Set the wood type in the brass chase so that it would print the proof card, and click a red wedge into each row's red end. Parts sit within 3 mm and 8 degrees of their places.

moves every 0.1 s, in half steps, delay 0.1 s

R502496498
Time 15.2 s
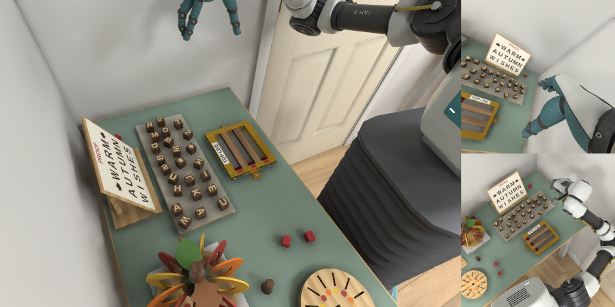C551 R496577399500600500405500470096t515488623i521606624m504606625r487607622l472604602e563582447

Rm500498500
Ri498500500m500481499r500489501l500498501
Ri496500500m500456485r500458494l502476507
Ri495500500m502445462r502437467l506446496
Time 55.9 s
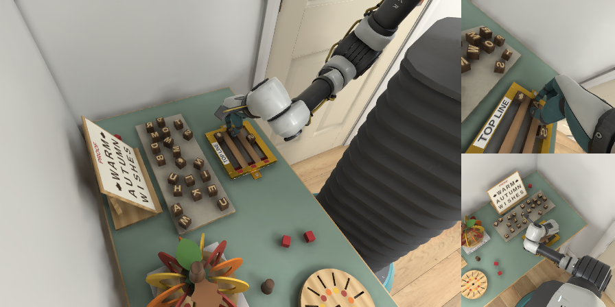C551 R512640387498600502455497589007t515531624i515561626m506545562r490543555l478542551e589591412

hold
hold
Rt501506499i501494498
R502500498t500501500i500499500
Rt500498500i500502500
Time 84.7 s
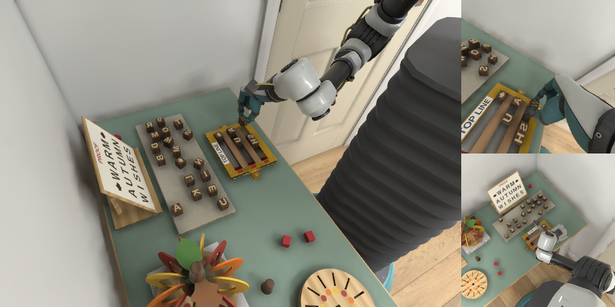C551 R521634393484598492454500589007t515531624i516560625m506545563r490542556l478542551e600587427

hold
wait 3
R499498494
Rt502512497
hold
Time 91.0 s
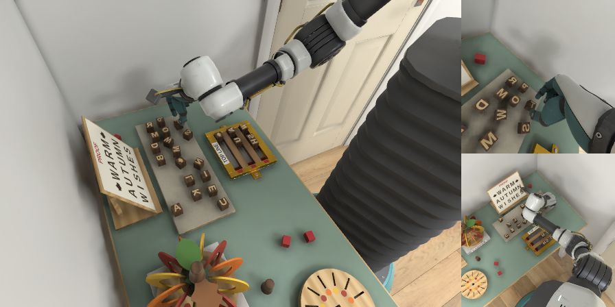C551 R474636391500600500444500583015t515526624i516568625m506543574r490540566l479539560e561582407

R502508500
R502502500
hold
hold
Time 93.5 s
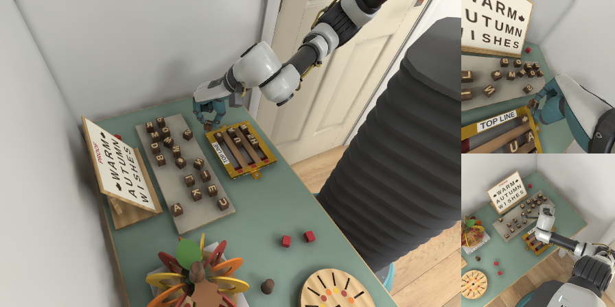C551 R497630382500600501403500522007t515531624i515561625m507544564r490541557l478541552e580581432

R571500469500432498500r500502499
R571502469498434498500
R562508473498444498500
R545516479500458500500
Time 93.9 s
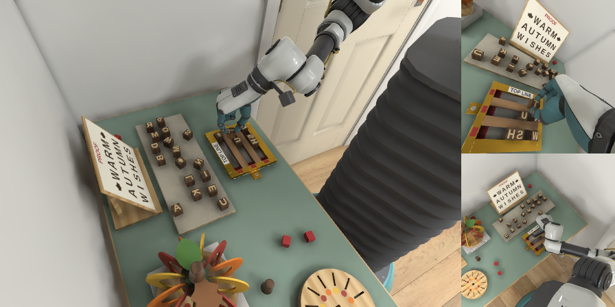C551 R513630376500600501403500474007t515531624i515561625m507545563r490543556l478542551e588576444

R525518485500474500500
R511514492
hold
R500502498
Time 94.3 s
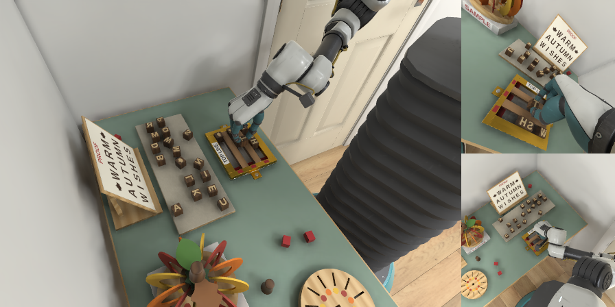C551 R519633373499600501411500454007t515531624i515561625m507545563r490543556l478542551e592575445

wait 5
R499498496
hold
hold
hold
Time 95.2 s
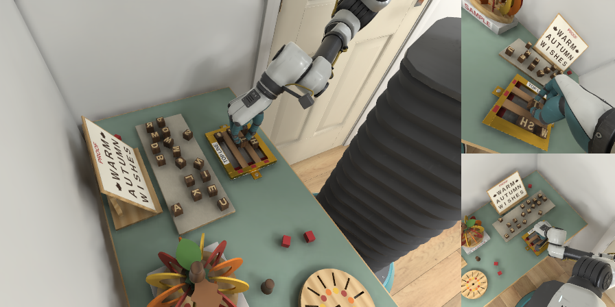C551 R519634373500600500411500454007t515531624i515561625m507545563r490543556l478542551e592576445

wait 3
R500500498498500500500
R498504498
R498506498498498500500
R500508498
R502510498
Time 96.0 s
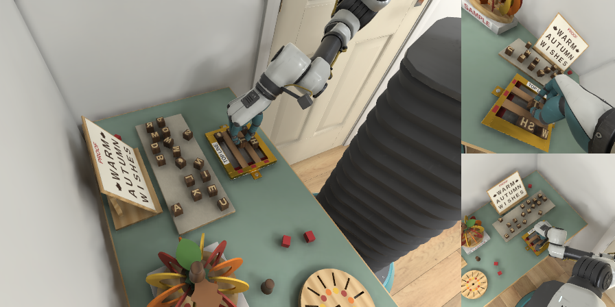C551 R519635373499600499411499454007t515531624i515561625m507545563r490543556l478542551e592575445

R502510498
R499508496
R500508498
R498508500
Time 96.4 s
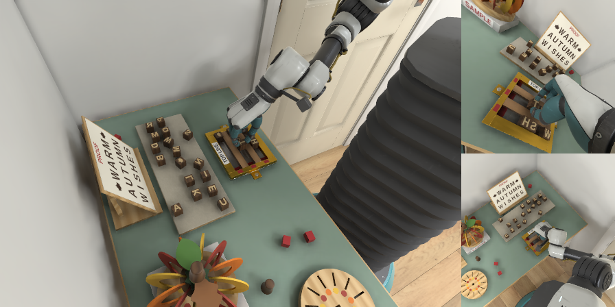C551 R519637373499600499411499454007t515531624i515561625m507545563r490543556l478542551e594576444

R497506505
R495502507
R495500507
R495500507
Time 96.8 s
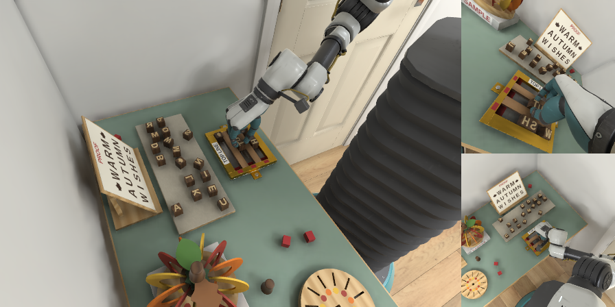C551 R518639374499600499411499454007t515531624i515561625m507545563r490543556l478542551e593576444

R495500507
R496500509
R496500509
R496500509
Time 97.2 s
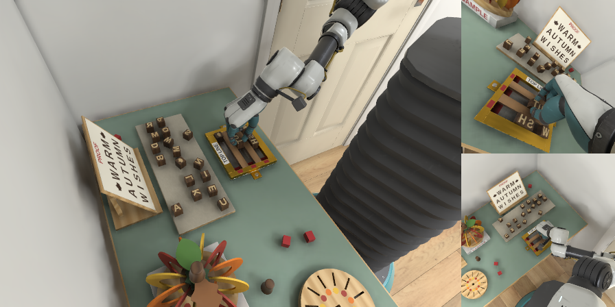C551 R517639376499600499411499454007t515531624i515561625m507545563r490543556l478542551e591574446

R493500507
R495500507
R496500503
hold
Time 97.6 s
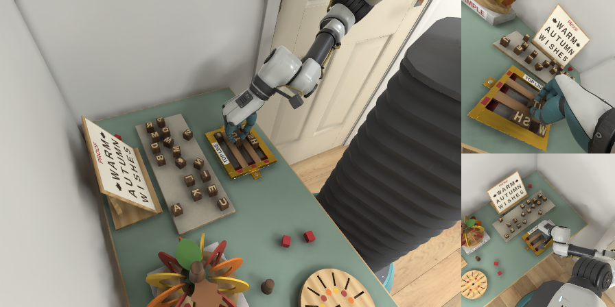C551 R516640378499600499411499454007t515531624i515561625m507545563r490543556l478542551e590572448

hold
R502498498t500512497i502489497
R502500498t500506499i501495499
Rt500499500i500500499
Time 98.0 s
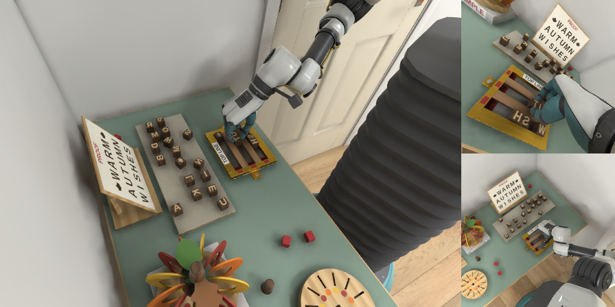C551 R516640379499600499411499454007t515531624i515561625m507545563r490543556l478542551e590572449

Rt501497500i500502500
Rt501496500i500504500
Rt500497500
Ri500503500m500500502r500499501l500499501
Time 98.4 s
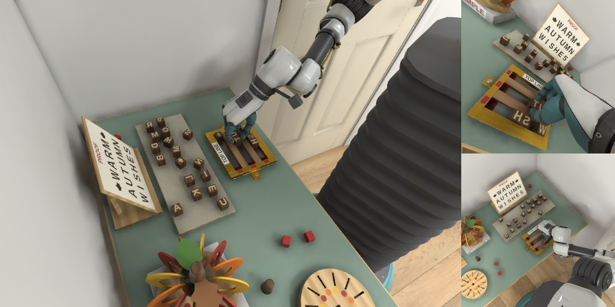C551 R516640379499600499411499454011t515528624i516563625m507545563r490543556l478542551e590572448

Rm500499506r500499502l501498503
R499490496i499502500m500498507r500498506l501498505
R499476496m500499507r500499504
R500466488500508500500m499500505r500499507
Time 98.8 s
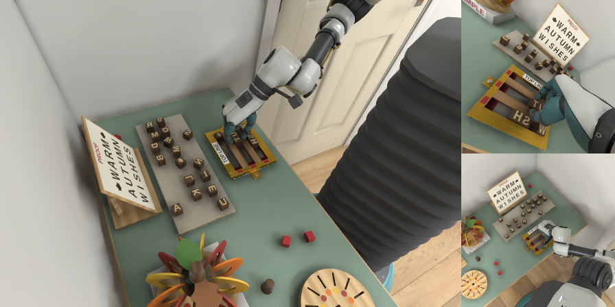C551 R516640378499600499411499454014t515526624i516567625m507544568r490542558l479540554e589572449

R496460472502524498500r500499505l500500502
R492466451502540498500m500500502r500498503
R488480433502552500500m500500502r500500502l500500502
R488492423502560500500l500500502
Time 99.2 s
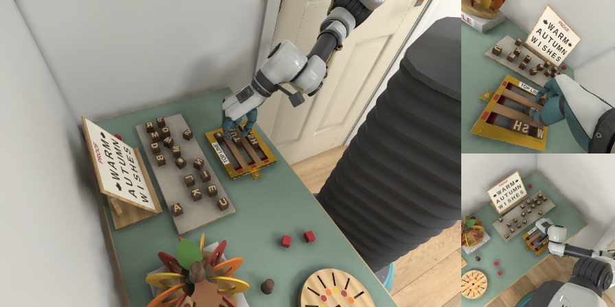C551 R515633374500600499405500468015t515526624i515568625m506543573r490540565l479539557e591577442

R487496419502566500500
R487498417502568500500
R487500417500568500500
R487500417500566500500
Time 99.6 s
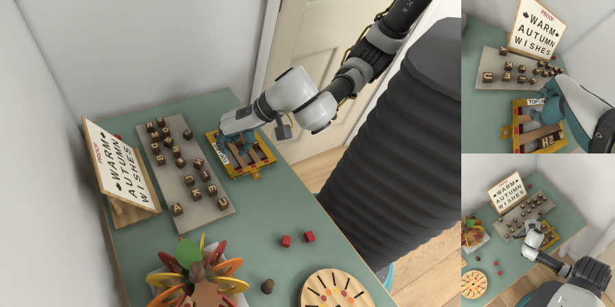C551 R512632357500600499401500514015t515526624i515568625m506543574r490541566l478539559e598593405

R487498417502568500500
R487496419502568500500
R488498421502566502500
R489498429500560502500
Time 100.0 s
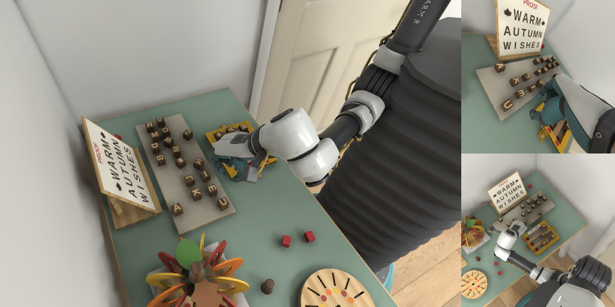C551 R509632340500600500420501560015t515526624i515568625m506543574r490541566l478539559e592591375

R493498444500546500500
R495500466500530500500
R499502486
R502502498
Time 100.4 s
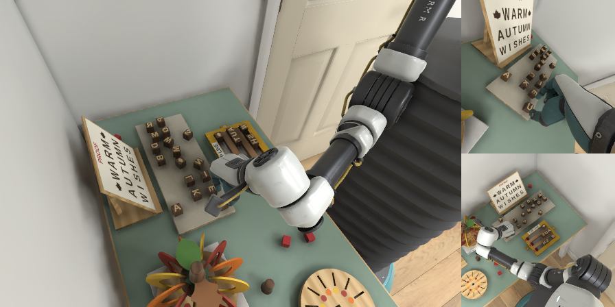C551 R507632328500600500445500583015t515526624i515568625m506543574r490541566l478539559e583584359

hold
hold
hold
hold
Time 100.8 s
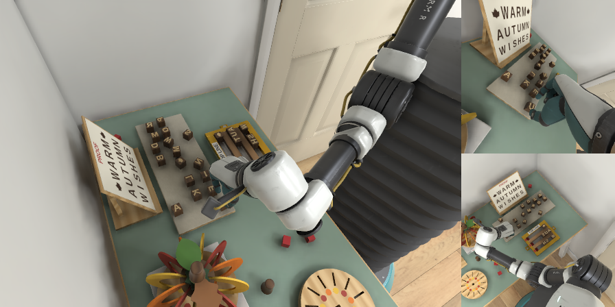C551 R507633328500600500445500584015t515526624i515568625m506543574r490541566l478539559e582583358

hold
R504498501
R505496503
R505496503
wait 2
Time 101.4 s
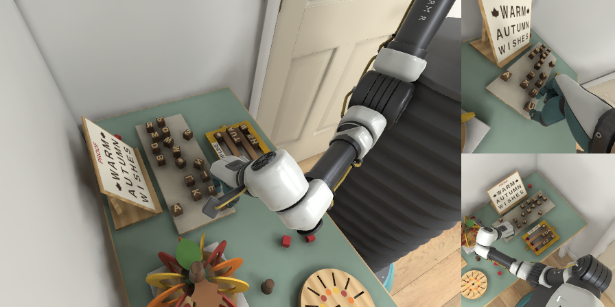C551 R507633328500600500445500584015t515526624i515568625m506543574r490541566l478539559e583584359

hold
R502506500500502500500
R502516500
R504522499
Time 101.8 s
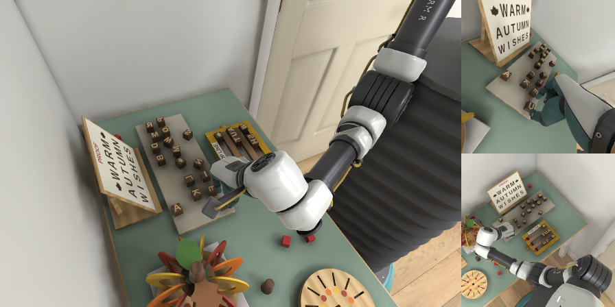C551 R507634328500600500446500584015t515526624i515568625m506543574r490541566l478539559e583584359

R504520499
R502514500
R502508500
hold
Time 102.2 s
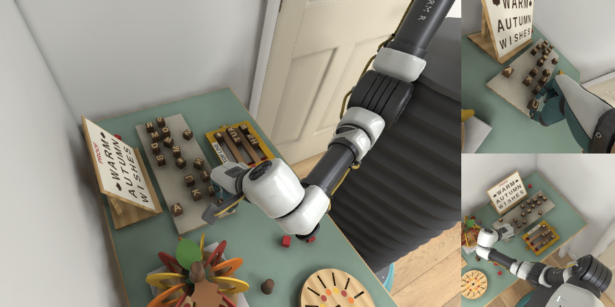C551 R507639328500600500446500584015t515526624i515568625m506543574r490541566l478539559e582583359

hold
hold
R502498502t500505500i500495500
R502500502
Rt500505500i501494500
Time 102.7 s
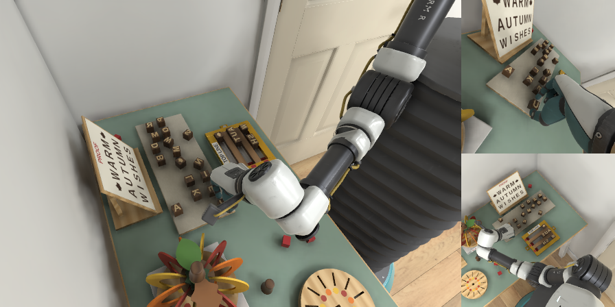C551 R507639328500600500446500584011t515528624i515566626m506543574r490541566l478539559e582583359

Rt500504500i501494500
Rt500499500i500498500
Rt500505498i500495498m500500499r500500499
Rt501510497i501491497m500500497r500500497l501500498
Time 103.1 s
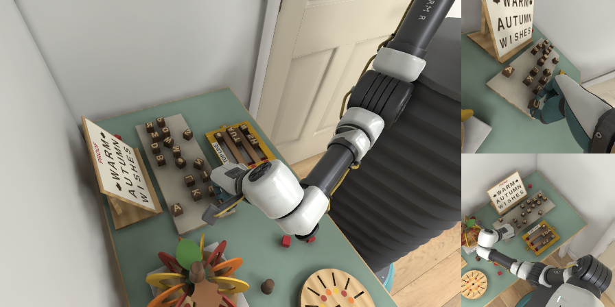C551 R507639328500600500446500584008t515530625i515562626m506543574r490541566l478539559e582583359

R502490500t502514496i502489496
R502478500t501512497m500500497r500500497l501500497
R504466499t501512497m500500497r500500497
R504458499m500500497l500500498
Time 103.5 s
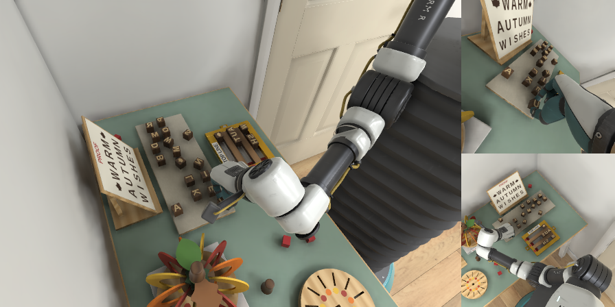C551 R507637328500600500446500584006t515531624i516561625m506544571r490540563l479539556e582584359

R501460504500492500500m500500497r500500497l500500498
R496468511500478500500
R495480524500460500500m500500497r499500497l500501498
R493490536500444500500
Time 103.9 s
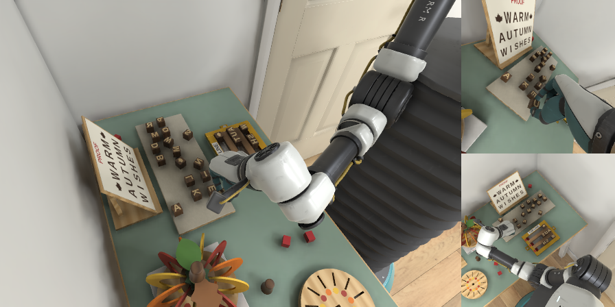C551 R507630329500600500437500578006t515532624i516561625m506544568r491540560l479539554e584585360

R498496547500434500500m500500497r500501497l500501498
R503498555500432500500
R511498561500432500500m500501498l500501498
R516498568500432500500m500501498r499501499
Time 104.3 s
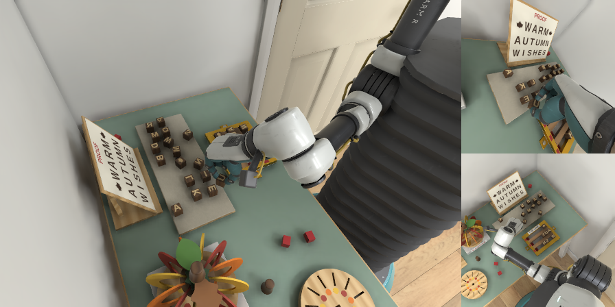C551 R506630340501600500409501541006t515532624i516561625m507544564r490541557l478541552e591591376

R522496575500432502500
R527496582500432502500
R534498587500432500500r500502499
R539502592500434500500
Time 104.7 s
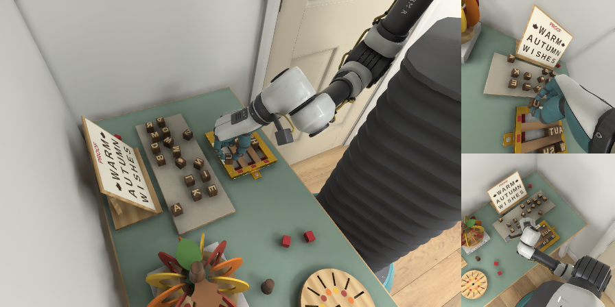C551 R511630356500600501400500493007t515532624i516561625m507545563r490542556l478541551e596593405

R539508582500442500500
R533514563500458498500
R522516536500474498500
R509512514
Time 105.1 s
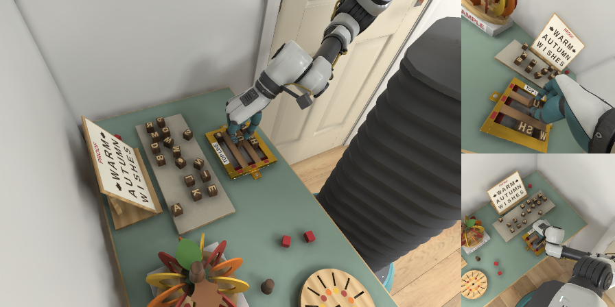C551 R518632372500600500410500457007t515532624i516561625m507545563r490543556l478541551e592577442

R502506500
hold
R500500498
hold
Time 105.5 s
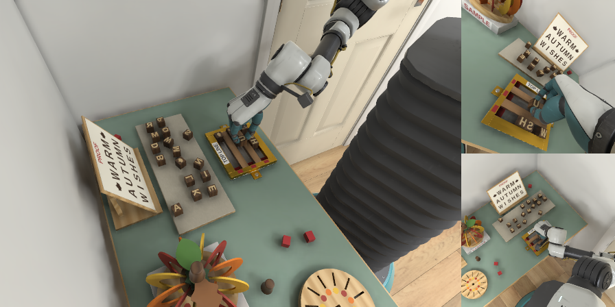C551 R519634373500600500411500454007t515532624i516561625m507545563r490543556l478541551e592575445

hold
hold
hold
R499498496
R499498494
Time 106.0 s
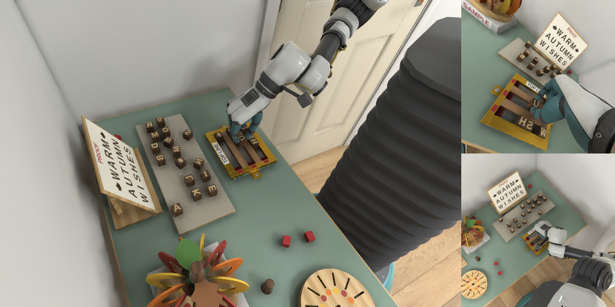C551 R518634373500600500411500454007t515532624i516561625m507545563r490543556l478541551e591575446

hold
hold
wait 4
R502500498498500502500
R502504500495500507500t502512497
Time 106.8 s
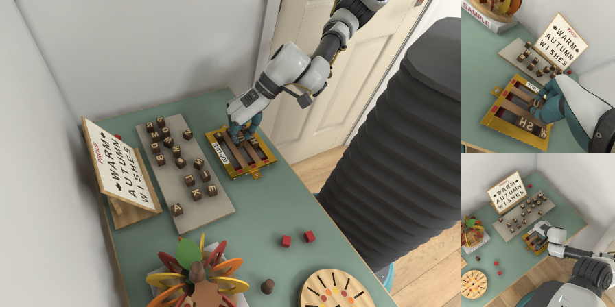C551 R518634373500600500411500454007t515532624i516561625m507545563r490543555l478541551e592575445

R504508499495502507500
R504508499
R502510498
R500510498
